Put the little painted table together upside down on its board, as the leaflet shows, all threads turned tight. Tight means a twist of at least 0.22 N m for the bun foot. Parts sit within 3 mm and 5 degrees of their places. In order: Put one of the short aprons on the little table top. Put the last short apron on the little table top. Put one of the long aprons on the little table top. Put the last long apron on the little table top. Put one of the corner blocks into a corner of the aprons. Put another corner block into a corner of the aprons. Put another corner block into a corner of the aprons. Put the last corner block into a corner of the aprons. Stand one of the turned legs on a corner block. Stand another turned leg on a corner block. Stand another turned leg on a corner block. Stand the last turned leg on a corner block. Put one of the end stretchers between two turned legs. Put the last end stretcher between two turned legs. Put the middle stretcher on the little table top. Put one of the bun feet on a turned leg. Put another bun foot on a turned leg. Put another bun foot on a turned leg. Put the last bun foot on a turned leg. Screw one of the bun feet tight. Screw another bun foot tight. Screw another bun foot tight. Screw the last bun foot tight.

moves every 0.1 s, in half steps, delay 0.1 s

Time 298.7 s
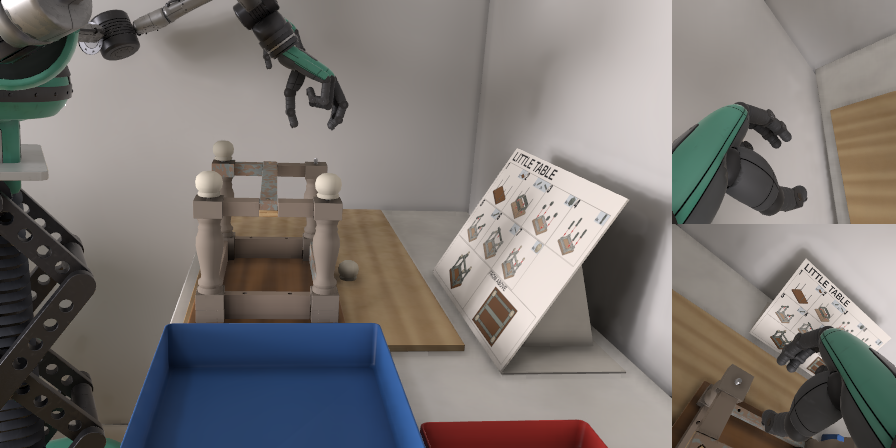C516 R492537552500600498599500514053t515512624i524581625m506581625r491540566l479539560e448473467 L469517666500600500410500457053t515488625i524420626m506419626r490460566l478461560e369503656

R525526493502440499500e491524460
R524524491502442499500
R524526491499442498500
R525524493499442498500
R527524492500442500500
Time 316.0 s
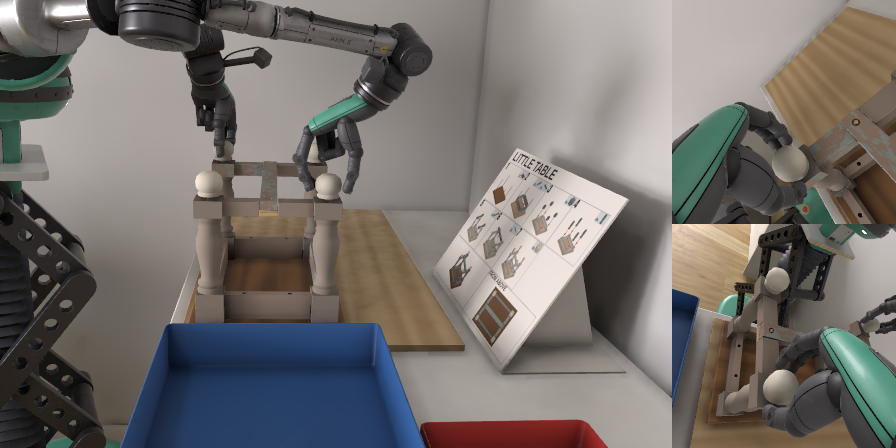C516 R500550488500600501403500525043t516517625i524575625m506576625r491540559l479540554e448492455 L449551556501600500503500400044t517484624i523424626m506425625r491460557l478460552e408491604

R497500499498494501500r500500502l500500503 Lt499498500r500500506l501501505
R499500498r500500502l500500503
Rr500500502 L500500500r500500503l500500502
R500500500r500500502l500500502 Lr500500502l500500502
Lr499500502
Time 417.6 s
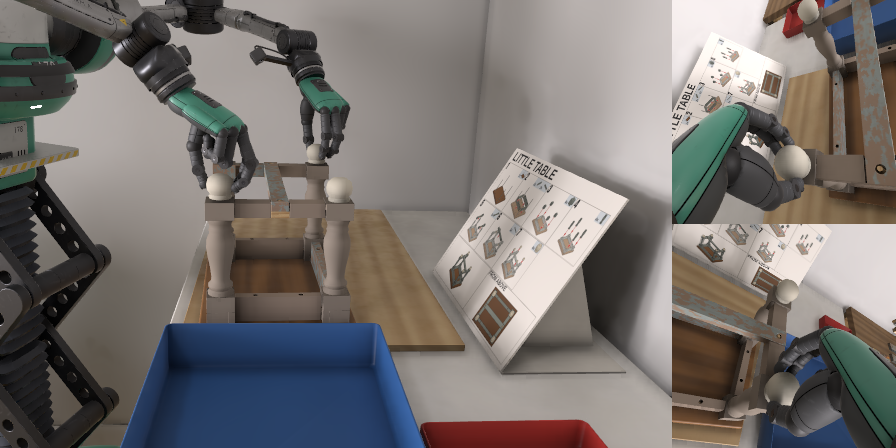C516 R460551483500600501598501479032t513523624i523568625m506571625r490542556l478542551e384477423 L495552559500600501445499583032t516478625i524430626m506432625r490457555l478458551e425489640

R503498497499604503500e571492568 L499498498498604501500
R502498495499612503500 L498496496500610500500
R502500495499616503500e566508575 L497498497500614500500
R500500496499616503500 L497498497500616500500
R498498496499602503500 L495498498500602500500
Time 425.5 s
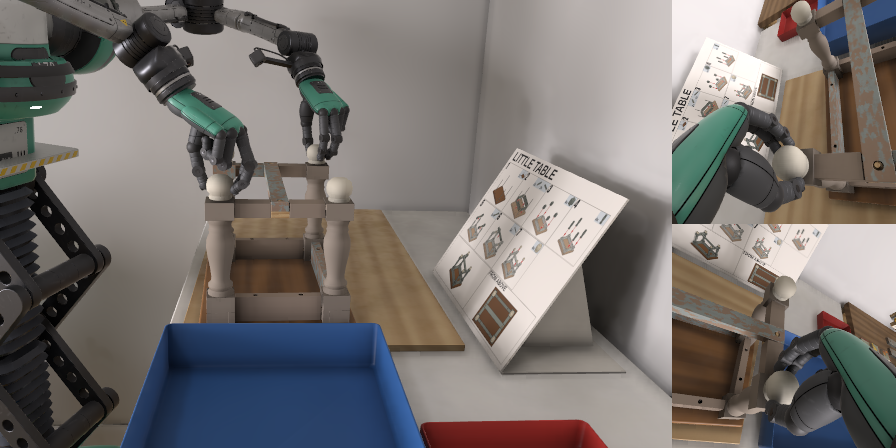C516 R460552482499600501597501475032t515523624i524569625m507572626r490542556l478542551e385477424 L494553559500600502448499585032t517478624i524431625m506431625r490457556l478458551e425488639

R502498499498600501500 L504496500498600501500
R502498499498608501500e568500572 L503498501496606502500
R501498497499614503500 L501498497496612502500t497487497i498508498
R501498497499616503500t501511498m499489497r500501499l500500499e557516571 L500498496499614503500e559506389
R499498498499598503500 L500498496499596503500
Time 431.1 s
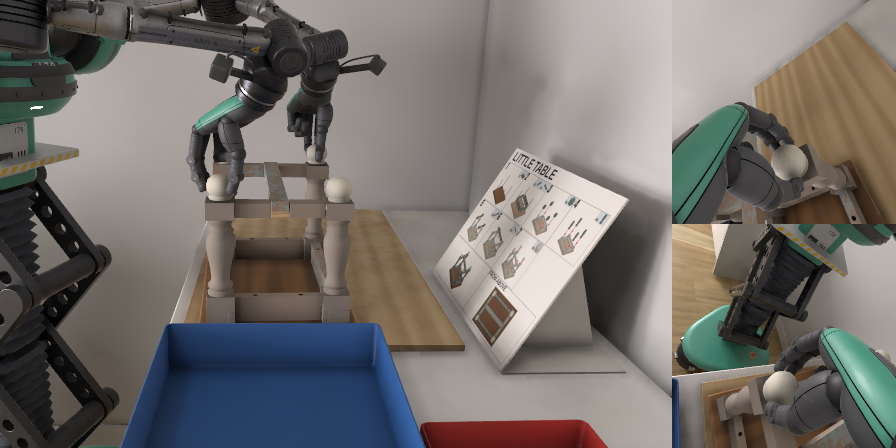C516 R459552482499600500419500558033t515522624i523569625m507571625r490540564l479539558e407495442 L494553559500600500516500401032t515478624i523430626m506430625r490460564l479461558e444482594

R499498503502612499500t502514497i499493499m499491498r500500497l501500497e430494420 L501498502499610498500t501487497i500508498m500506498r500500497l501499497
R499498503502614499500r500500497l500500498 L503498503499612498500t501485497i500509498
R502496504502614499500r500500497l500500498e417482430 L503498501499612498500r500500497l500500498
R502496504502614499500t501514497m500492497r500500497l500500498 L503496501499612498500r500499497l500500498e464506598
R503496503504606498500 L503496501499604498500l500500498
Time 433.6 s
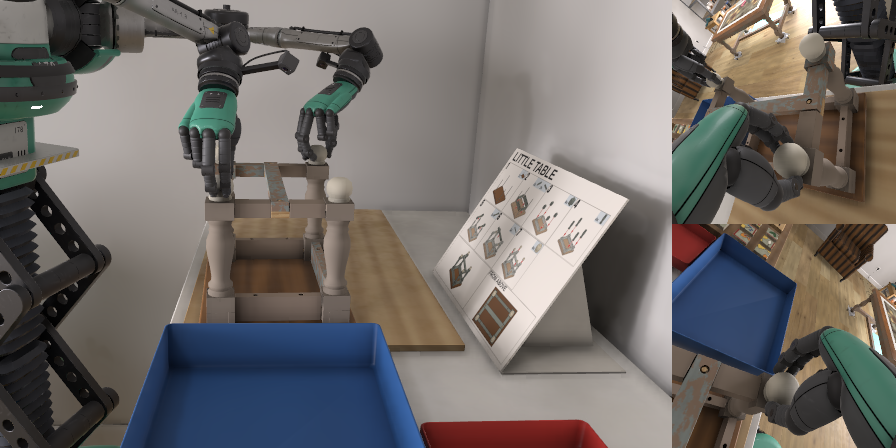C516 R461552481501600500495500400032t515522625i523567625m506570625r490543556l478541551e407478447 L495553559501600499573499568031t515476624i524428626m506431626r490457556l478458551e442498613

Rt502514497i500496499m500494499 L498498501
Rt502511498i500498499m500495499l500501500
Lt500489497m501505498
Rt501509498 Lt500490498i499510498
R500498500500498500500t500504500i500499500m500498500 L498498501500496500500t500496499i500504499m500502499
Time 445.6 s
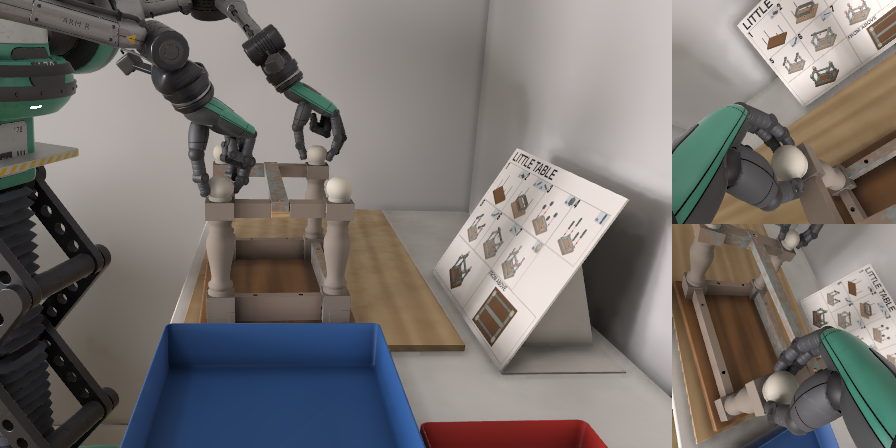C516 R460553482499600499569501572032t515522624i523569625m506571625r490541557l479540552e378486418 L494553559500600501400500498032t515478625i524431626m506431625r490459558l478459552e431479630

R502496504503574501500e499490503 L503496501497574499500t501491498i499504499m500502499
R503496503501576502500e509518500 L503496501500576500500t500489498i499505499m500503499r500499499l500499499
R505496502500578500500r500501499l500501499e518534501 L502498499500576500500t500487497i499506498r500498499
R504496500499580498500 L502496499500578500500t500486497i499507498m500504498
R504496500500580500500 L503496501498578501500e505528502
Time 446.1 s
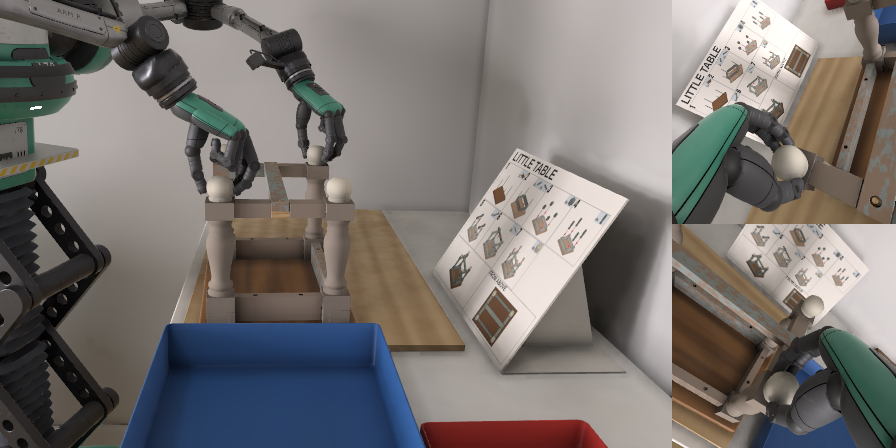C516 R460553483499600500599501512032t513522625i523568625m506571626r490542556l478542551e378485418 L494554559500600501421499562033t516479624i524431625m506431625r490457556l478458551e424485640

R504496500500580500500 L504496500498578501500
R504496500498586501500 L503496501497584499500e521554484
R505496497499594503500 L501496497498592501500
R505498497499602503500t504516496r500501500e571492564 L499496498498600501500
R505498496499610503500e573490577 L498496496498608501500
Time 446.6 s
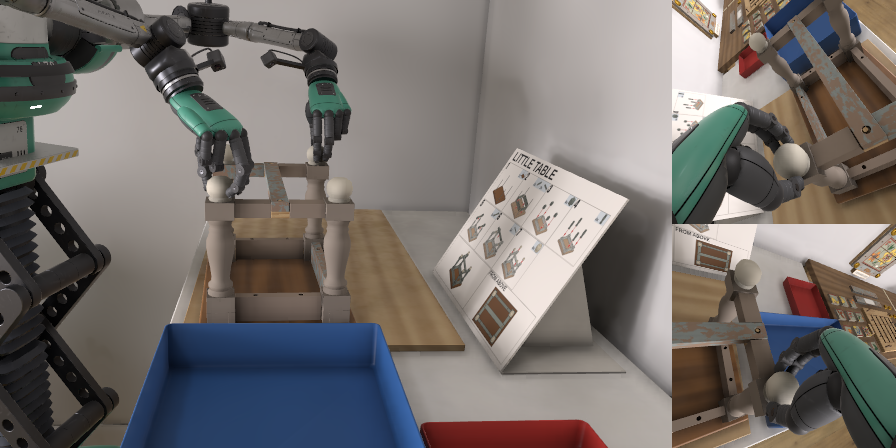C516 R461553482500600501579501438032t513522625i523568625m506571626r490542556l478542551e391484427 L495553559501600501487499599032t516477624i524429626m506431624r490457556l478458551e428495637

R502498495499614503500 L497498497499612503500t499488497i499510498
R500498496499616503500e555492576 L497498497501616502500
R500498496499600503500e542478571 L497498497501598502500
R498498496499556503500 L495496498501554502500
R495498498499520503500i500499500m500492497 L496498500501518502500
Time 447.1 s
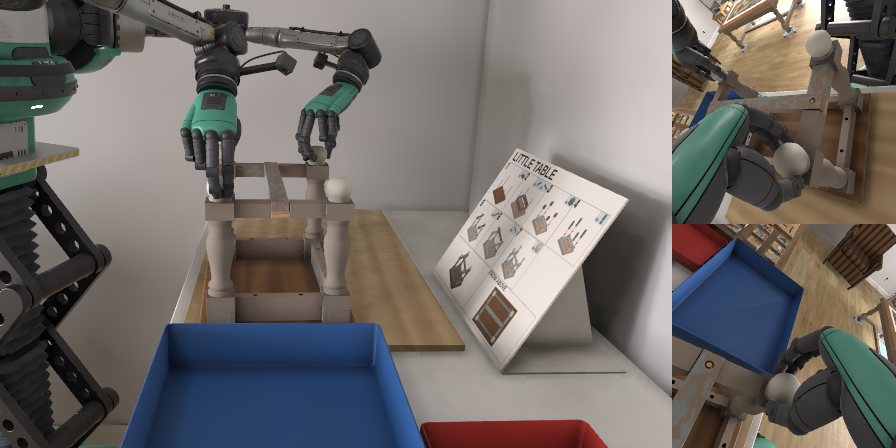C516 R462552482501600500498500400031t515523624i523566624m506571625r490543556l478542551e406481445 L495553558500600500571500570032t517477624i524428626m506431624r490457556l478458551e442498614

R493498499499504503500 Lt497489498
R496498500
hold
hold
Rt501509499m500495499 Lt500493499i499506499m500502500
R495498498499498503500t500502500i500499500m500499500 L498498501500498500500t501499500i500501500m500501500
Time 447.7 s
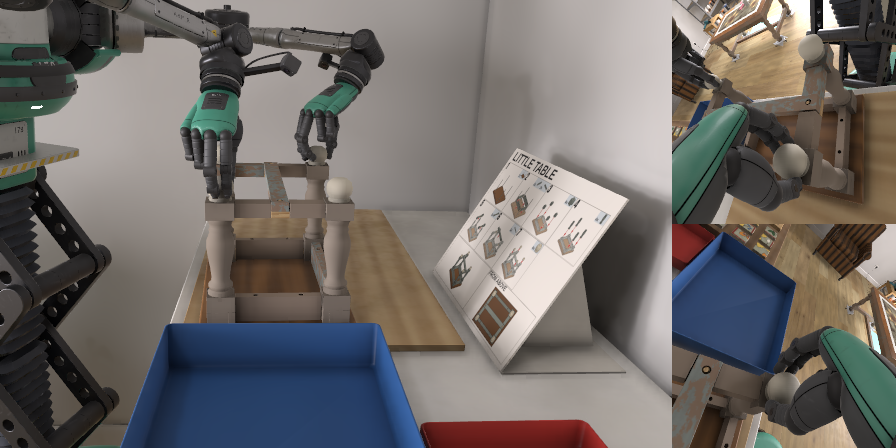C516 R461552482500600500495500400031t515523624i524567625m507571625r490543556l478542551e407481447 L494553558500600500573500568032t514477624i524429626m506431624r490457556l478458551e443498611

R496498500501496502500t500499500i500501500m500501500 L498498501500494500500t501501500i500499500m500499500
R497498499500486500500t500499500i500502500m500502500e497492497 L498498501500486500500t501501500i500498500m500498500
R498498501500454500500t500499500i500503500m500502500 L499498503500456500500t501502500i500498500m500497500
R497498503500422500500t500498500i500503500m500503500e469478461 L499498503500422500500t501502500i500497500m500497500
R496498506500406500500t499497499i500503500m500503500 L499498503500404500500t500503500i500497500
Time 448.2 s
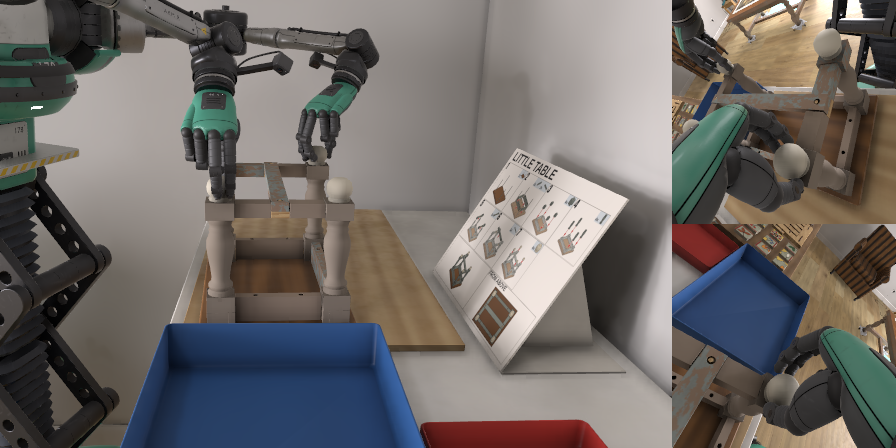C516 R462552481500600500518500402037t516520625i524570625m507574626r490543556l478542551e406480445 L495553559500600501556500583037t515480624i524426626m506428624r490457556l478458551e441499616

R495498504500408500500 L498496501499408498500m500498500r500501502l500501501
R496498502500440500500t499499500i500503501r500499502l500499501 L499498498497440499500r500502504l500502504e470492549
Ri500503500r500499504l501498505 Lm500498501r500503505l501503504
Ri500503500l500498504 Lr500501506l501501505
R503502501500500500500i500502500r500498506l501498505 L503500501500500500500
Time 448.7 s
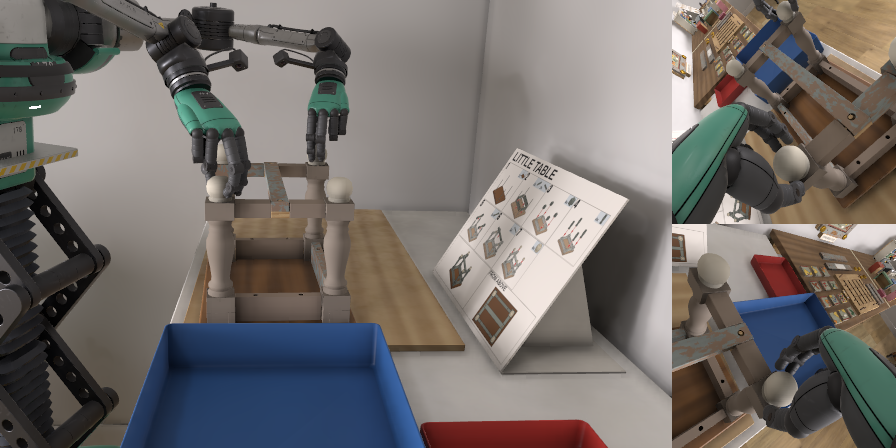C516 R461552482499600500565501424043t515517624i524574625m507576626r490542559l478540554e397477434 L494553559500600500506500600042t515482624i524424626m506425625r490460560l478461555e432497632

Rr500499505l501499504 Lr500500504l500500503
Rr500499505l501500504
Rr500500502l500500502 Ll500500502
Rr500500501l500500501 Lr500500501
Rr500500501 L499500498
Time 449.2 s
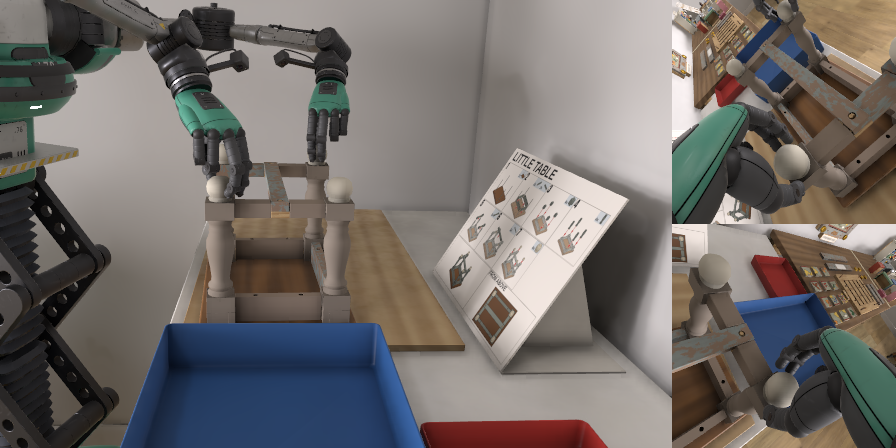C516 R461552482500600500565500424043t515518624i524576625m507576626r490540565l479539559e397477434 L494553559500600500506500600043t515482624i524424626m506425625r490460565l478461559e432497632

hold
hold
hold
R496498502t500506500i500495500m500494500 L498498501t500494500i500507500m500505500
R495498503499500498500t500511500i500490500e500490504 Lt500489500
Rt500505500i500495500m500494500e500490504 Lt500495500i500507500m500505500
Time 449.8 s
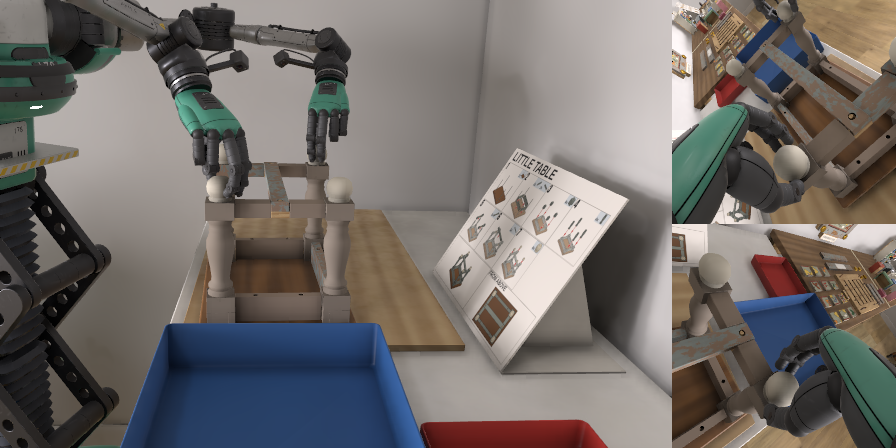C516 R461552482500600500565500424037t515521625i524573625m507573626r490540566l479539559e397477434 L494553559500600500506500600037t515480625i524428626m506427625r490460566l478461559e432497632

R498500501500502500500t500499500m499499499 Lt500501500i500503500m500505500
R500500500500504500500t501510498i499496499m499493498r500500499 L499498498500502500500t500498499i499504499m500501500
R500500500500504500500t502521494i499490498m499488496r500500497l500500498 L500498500500508500500t501486497i499508498m500504498r500500499l501500499
Rt503529490i498486496m500484494l501500497 L498498501500526500500t502474493i498512496m500508496r500500497l501500497
R497498499r500500497 L498498501500546500500t503468490i498516495m500512495
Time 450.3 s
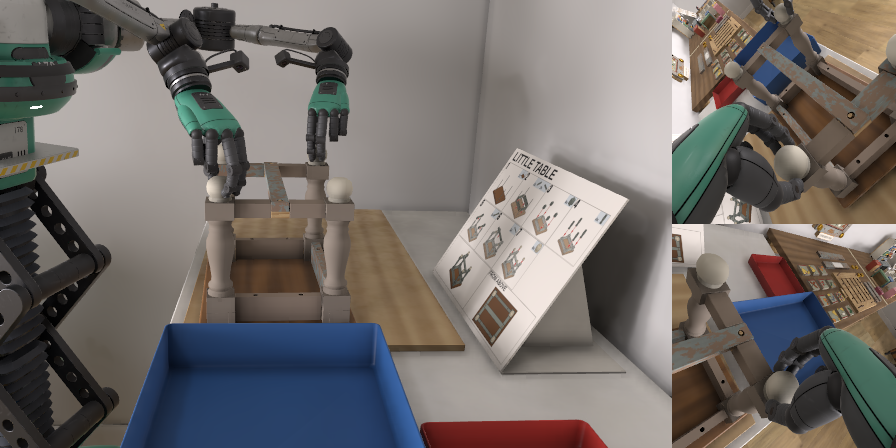C516 R461552482500600500564500423031t515524624i524569625m506572626r490540564l479539558e397476435 L494553559500600500511500599032t515478624i524430626m506431625r490460565l479461559e432497632

Rt503528491i498487496m499483494r500500497l501501497 L497498499500564500500i498517495r500500497l500500497
R499498498500504500500r500500497 L497498497500572500500t500471491r500500497e537502432
R499498498500524500500m499484495r500500497l500500498 L495498498500574500500i498518495m500511496l500499498
R498498496500546500500r500500497l500500498 L496498500502568499500r499500497l501499498
R498498496500564500500 L496498500500542500500
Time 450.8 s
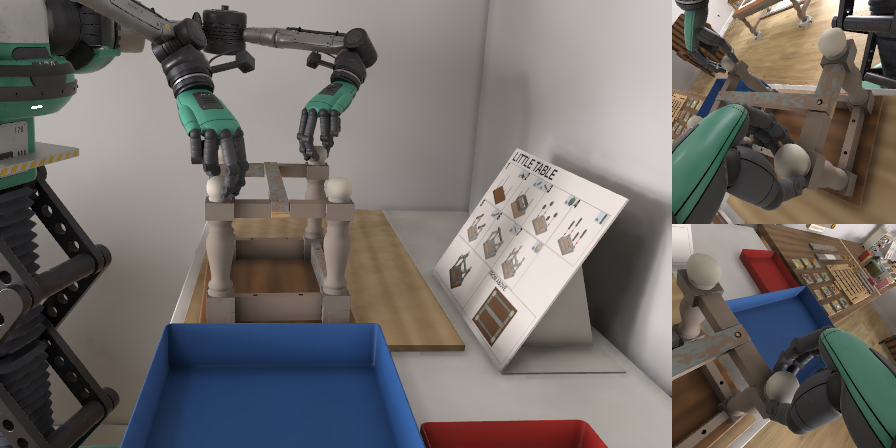C516 R461552482500600500555500416030t514524624i524568625m506572625r490540560l479540554e399476437 L495553558500600499564500577030t519477624i523429626m505433624r491460561l479460555e440499617

R496500495500574500500e535514543 L495498503500516500500t496471490r500499497l500499498
R496500495500576500500r500501498l500501498 L495498503
R494498496500568500500 Lt494471490m501509496r500499498l500500498
R494498496501544502500t508529490i498489497
Rm499483494r499501499l500501499 Lt493472490r499499499l500499499
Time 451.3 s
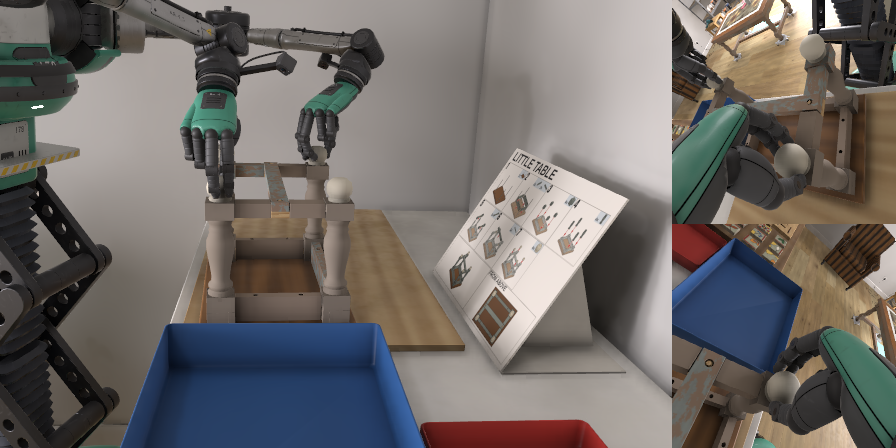C516 R461552482501600500498500400030t510525624i524567625m506572626r491541557l479541551e407480446 L495553558500600499573500569030t520476624i524429626m505433624r490459557l479459552e442499612

R492498497
Rt511529491r499502499
L496498500500502500500t493472490r500499499
hold
Rt511528491
L495496498
Lt493472490
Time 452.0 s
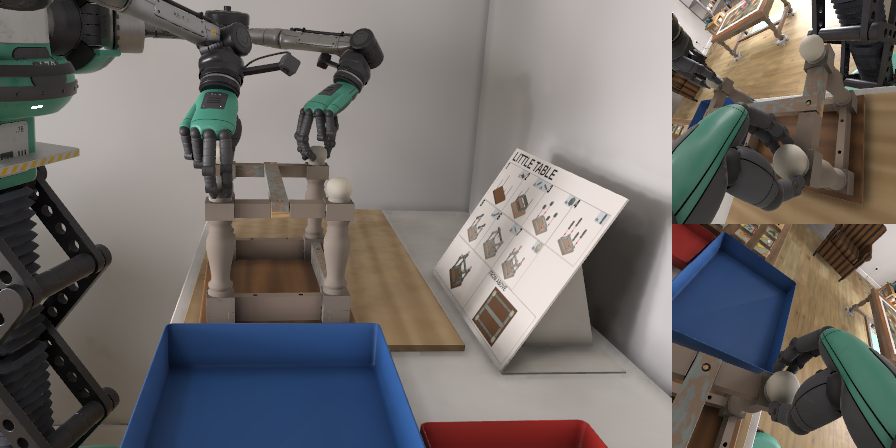C516 R461552482500600500495500400030t511524624i525567625m506572626r490543556l478542551e407481447 L494553559500600500573500569030t517476624i524430626m505432624r490457556l478458551e442499612

Rt512528491i496489497m500484494
Li499516496
hold
Rt506514497i499494499m499492498 Lt496485496i499508498m500506498
Rt499500500i501500500m499500500 Lt501500500i499499500m500501500
R497500497500498500500t499499500i501501500m500501500 L497496499500498500500t500501500i499498500m500499500
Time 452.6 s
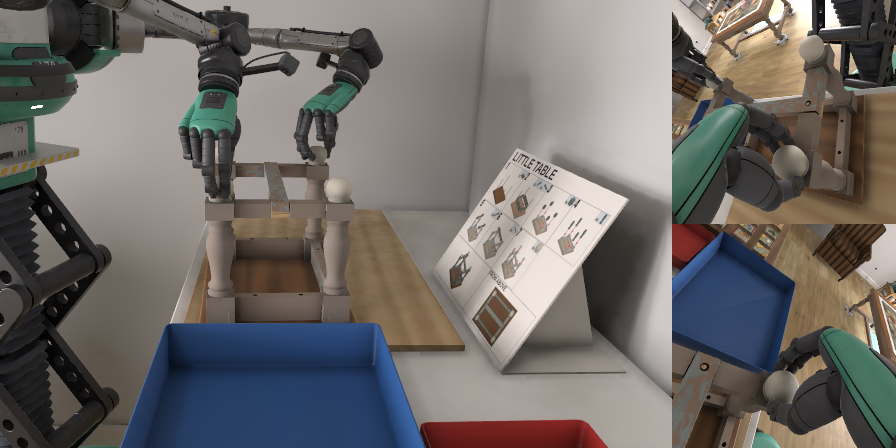C516 R461552482500600500495500400031t513524624i524568625m507572626r490543556l478542551e407481447 L494553559500600500573500569031t516477624i525431626m505432625r490457556l478458551e442499612

R497500499500494500500t499499500i500501500m500502500 L497498499500494500500t500501500i499498500m500498500
R498500501500476500500t500499500i500502500m500503500e491490489 L498498501500476500500i500497500m500497500
R499498503500448500500t500499500i500503500m500503500 L500498500500448500500t500501500i500497500m500497500e479494554
R499498503499428498500t501495500i499506500m500504500r500499504l500499503 L501498502500428500500t499503500i500496500m500496500r500500503l501502502
R497496503499422498500t502496500m500501500 L499496503500422500500m501496501r500501504l500501503
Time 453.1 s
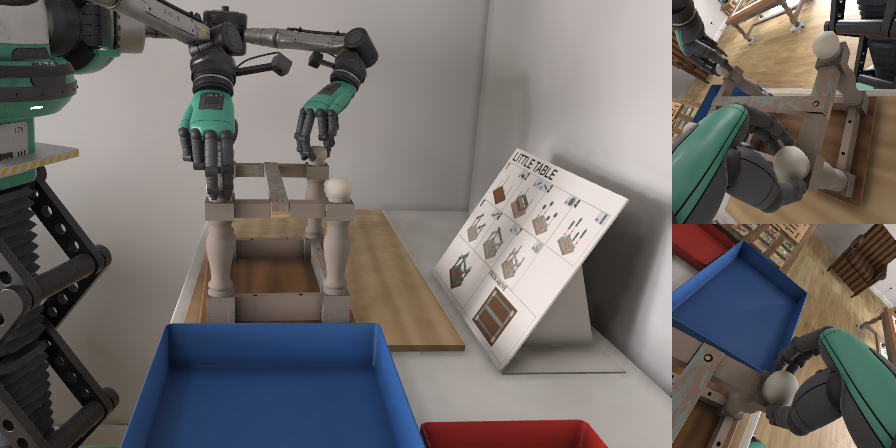C516 R461552482500600500515500401038t512520625i525571625m506575626r490543556l478542551e405479444 L494553558500600500558500581038t517481624i524427626m505428625r490457556l478458551e440499618

R497498503500438500500t502498500i499503500r500498507l501498506e472490467 L496498502500438500500t499501500r500502507l501502505
R499498503500470500500l500499503 L498498501500468500500l500501504
Rt501501500r500501503 Lt499499500r500499503
R502502499500500500500r500500502l500500502 Lr500500502l500500502
Rr500500502 Lr500500502
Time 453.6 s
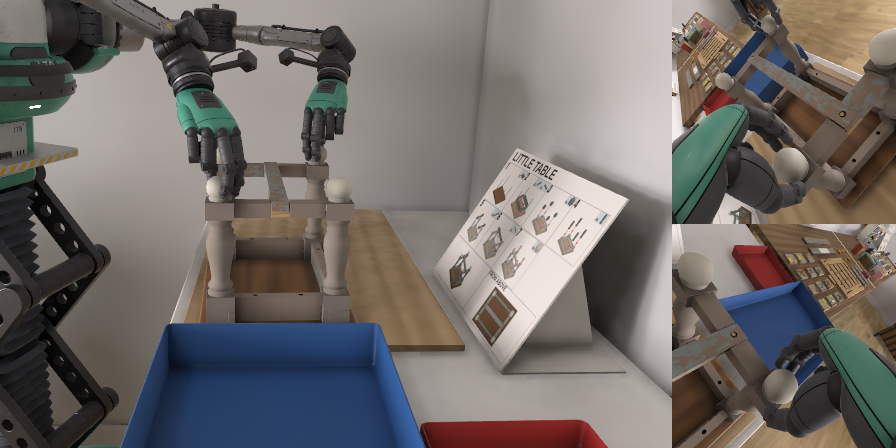C516 R460552482500600500554500416044t514517625i524576626m506576626r490541563l478540556e399477437 L494553559500600500519500598043t515483625i524424626m506425626r490459563l478460557e434498629

Rr500499502 L500500500l500500502
Rl501500501 Lr500501501
R497498499l501500501 Lr500501501l501500501
hold
Rl500500501 Ll501501501
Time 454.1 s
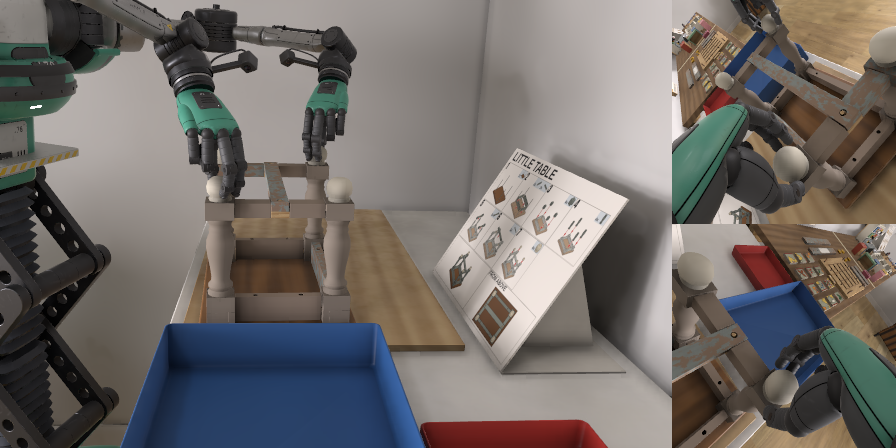C516 R460552482500600500554500416043t515518625i524576626m506576626r490540566l479540558e399477437 L494553559500600500519500598043t515482625i524424626m506425626r490460566l478460559e434498629

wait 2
Rt500506500i500494500m500494500 L500500500t500494500i500506500m500506500
R502500499i500489500 L503500501497500499500t500489500
Rt500506500i500494500m500494500 Lt500495500i500506500m500506500
R500500500502502499500t500501500i499499500m500498499 L502500499500502500500t500499500i500502500
Rt501513497i499495498m500493497r500500499l501500499 Lt501488497i499508498m500506497r500499499l500499499
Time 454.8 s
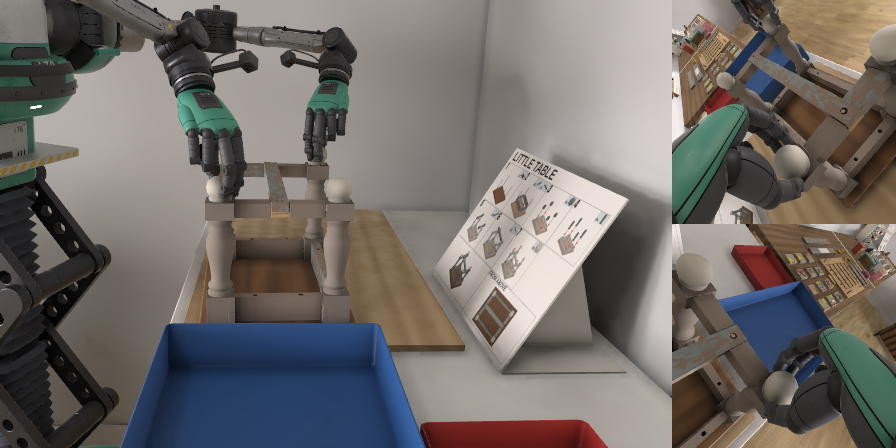C516 R461552482500600500554500416034t515522625i524569626m506572626r490540566l478540559e399477437 L494553559500600499519501598034t515478625i524428626m506429626r490460566l479461560e434498630

R498500501500502500500t502524493i498489497m500488495r500500497l501500497 L500500500500506500500t502475493i498513497m500511496r500500497l500500497
Rt503532489i498484495m499483494 L500500500500522500500t503467488i498516495m499514494
R500498500500502500500t503530489r500500497l501500497 L497500499500538500500t502469489i498517495r500500497l501500497e520498467
Rt503530490i498484496m500482494r500500497 L497498499500552500500m500513495r500500497
R497498499500504500500l500500498 L495498498500560500500r500500497l501499498
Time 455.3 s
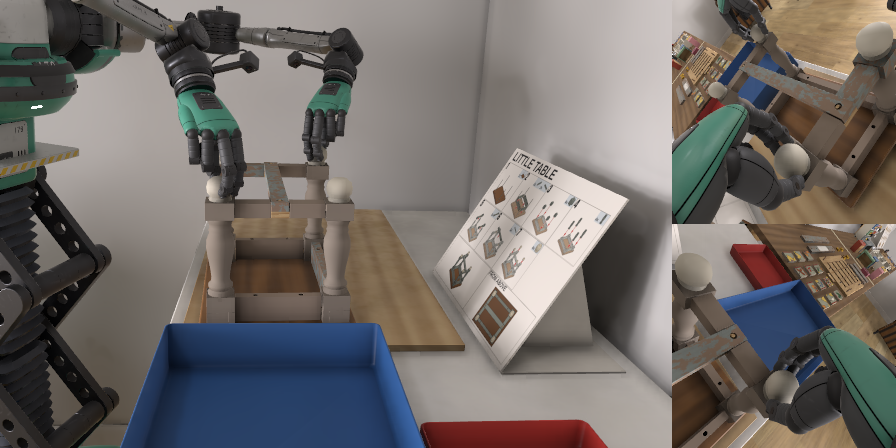C516 R461552482500600500553500415030t514524624i524568625m505572625r490540563l479540556e399477437 L495553559500600500534500594030t518476624i524429626m505432625r490460563l479461557e436498625

R497498499500518500500t504531489m500483494r500500497l500500498 L495498498500562500500t496471490r500500497l500500498
R499498498500538500500 L495498498500556500500
R498498496500552500500t505529490i497487496m499484494r500501497l500501498e526508532 L496498500500536500500t491471490r500499497l500500498
R496498495501560502500t508528491i497489496l500501498
R494498496501562502500t512527492i497491497m499484495r500501498 L496498502t488471490m501511496l500499498
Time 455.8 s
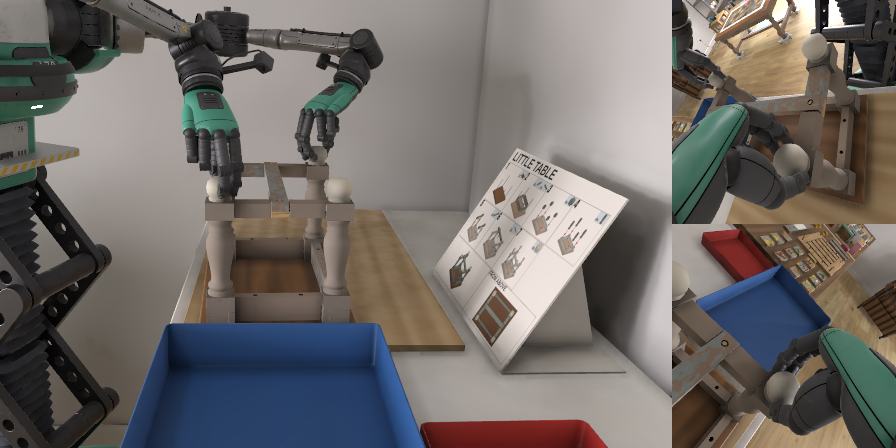C516 R461552482501600500532500405030t509524624i525566625m507572626r490540559l479540553e403478441 L494553558500600499572501569029t524476624i524429625m505433625r490460559l479461554e442499612

R496498495500556500500t513526492m499486495r500501499l500501499
R497498499500536500500t514526492i497489497r500501499l500501499e514506520 Lt487471489r499499499l500499499
Rt515527493r500501499
Rt516527492i498487497r500501499 Lt487471489r500499499l500499499
R502498499t516528491i498486496r499501499
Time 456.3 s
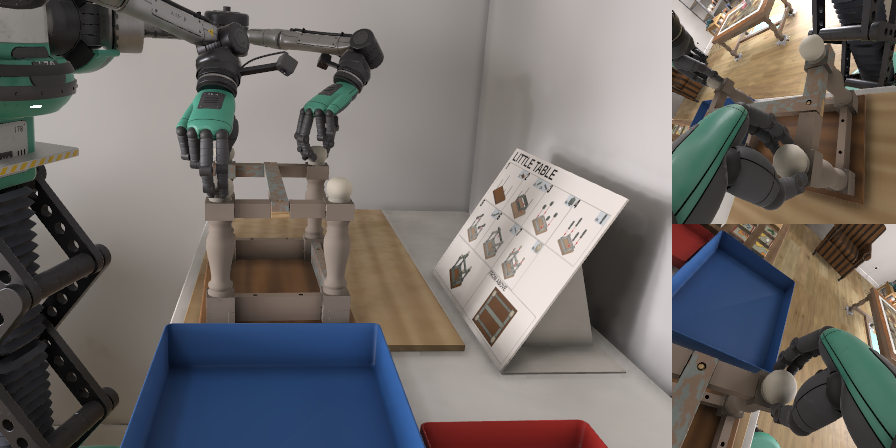C516 R460552482500600500495500400031t508524624i524569625m507570625r490542556l478542551e407481446 L494553559500600499573501569030t522476624i524430625m505433625r490459557l478459552e442499612

Rt512521494i498489497m499491497 Lt495477493i499512497m501509497r500499499
Rt504507499i499496499m500497499r500500501 Lt496492498i500504499m500503499r499500500
R504498498500500500500t499499500i499500500m500501500r501499500 Lt501500500i500499500m500499500l500501501
R504498498500496500500t500499500i499501500m500502500 Lt500501500i500498500r500501501
R503498501500486500500t501499500i500502500m500502500 Lt500501500i500498500m500498500
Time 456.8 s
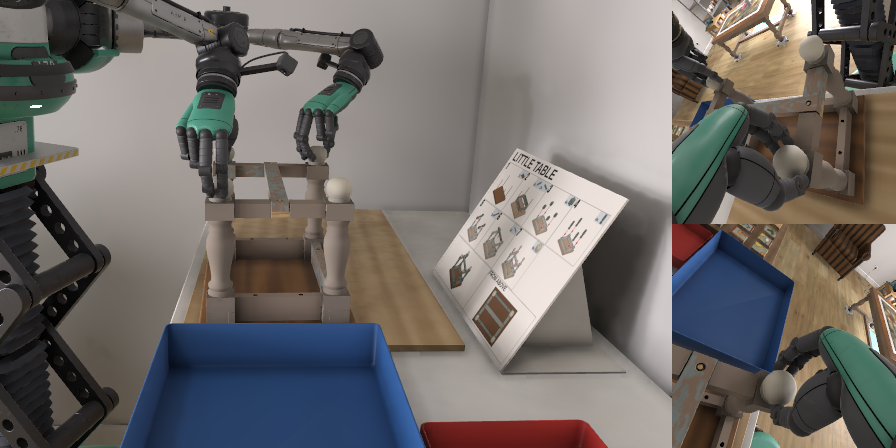C516 R460552482500600500495500400034t507521624i524570625m506571625r490542556l478542551e407481446 L494553559500600499573501568033t522478624i524428625m505431625r489458556l478459551e442499612

R501500502500462500500t501499500i500503500m500502500 Lt499501500i500498500m500498500
R501498502499436498500t502495500i500506500m500505500r500500502l500499501 Lt498505500i500495500m500495500r500500501l501500501
R499498503499422498500t504495500i500504500m500505500r500499504e465480457 Lt496504500i500497500m501494500r500502503l501502503
R497498503500426500500t505498500m500503500r499501505l501498505 Lt495502500m501496500r500501505l501501505
R497498503500454500500m500499500r499499506l501499504 Lt496500500
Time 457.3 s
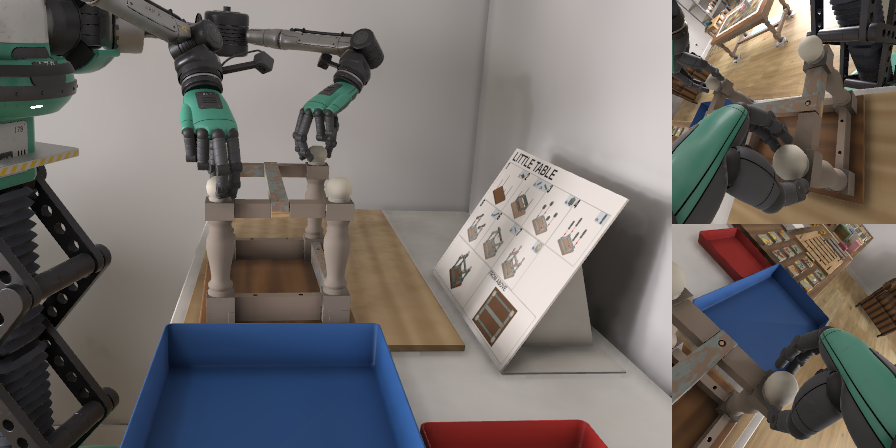C516 R461552482500600500542500409045t511516624i524575626m506577625r491541559l478541552e402478440 L494553559500600499573501568043t519483624i524424626m505425625r490460559l478461554e442499612

R501498502502482499500t503501500m500499500l501498504 Lt497500500m501500500l501501503
Rr500498503l501499503 Lr500500502l500500502
R500500500r500500502l500499502 Lr500500502l500500502
Rr500500502l500500502 Lr500500502
Lr500500502
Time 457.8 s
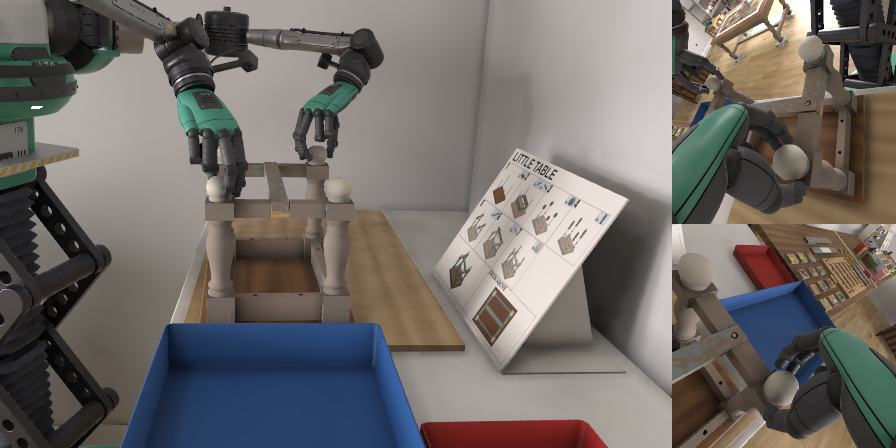C516 R461552482500600501554500416043t515517624i524575625m506576625r490540565l479538558e399477437 L494553559500600499573501568043t516483624i524424626m506424625r490460564l478461559e442499612

L500500500r500500502
Rl500501501 L503500501
hold
hold
hold
R500500500498500501500t500505500i500495500m500494500 L499500498502500499500t499494500i500506500m500506500l500500501
